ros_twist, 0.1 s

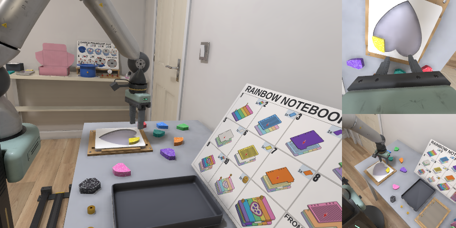R 90 -434 64, 0 0 -100, 93 36 0, 52. Base. Camera -685 -317 349, 91 -29 -29, -28 -96 8

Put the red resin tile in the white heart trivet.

twist: {linear: {x: 0.227, y: -0.066, z: -0.004}, angular: {x: 0.00, y: 0.01, z: 0.44}}
gripper: {position: 0.059}
cmd_vel: {linear: {x: 0.000, y: 0.000}, angular: {z: 0.00}}
